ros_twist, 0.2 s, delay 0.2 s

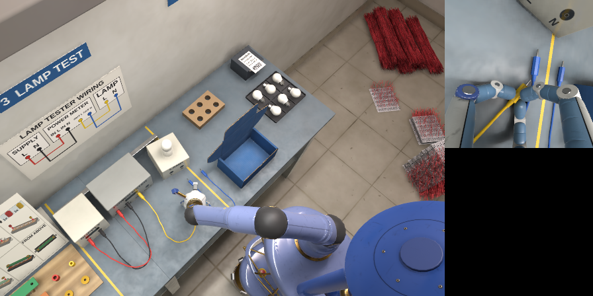R 478 297 6, 49 -29 -82, -11 -96 27, 10, tips 0 -14 132, 9 5 130, -11 9 131. Base. Camera 68 539 1437, 33 -29 -90, -54 -84 7

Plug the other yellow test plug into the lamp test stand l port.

twist: {linear: {x: 0.002, y: -0.001, z: 0.004}, angular: {x: 0.00, y: 0.00, z: 0.00}}
gripper: {position: 0.000}
thumb: {thumb_x: 0.000, thumb_y: 0.006, thumb_z: -0.005}
index: {index_x: -0.005, index_y: -0.001, index_z: -0.006}
middle: {middle_x: 0.000, middle_y: 0.000, middle_z: 0.000}
cmd_vel: {linear: {x: 0.000, y: 0.000}, angular: {z: 0.00}}
